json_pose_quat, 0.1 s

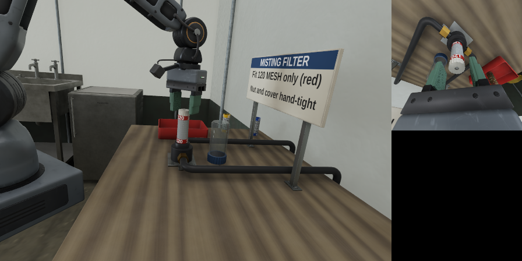R 406 -230 158, 0 0 -100, 0 100 0, 50. Base. Camera -89 -548 264, 84 47 -28, 51 -86 8
{"arm": {"position": [0.406, -0.230, 0.158], "rotation": [0.000, -0.002, -1.000, -0.001], "gripper": 0.050}, "base": [0.000, 0.000, 0.000]}

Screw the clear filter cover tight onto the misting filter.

{"arm": {"position": [0.414, -0.239, 0.186], "rotation": [0.000, 0.138, -0.990, 0.000], "gripper": 0.084}}
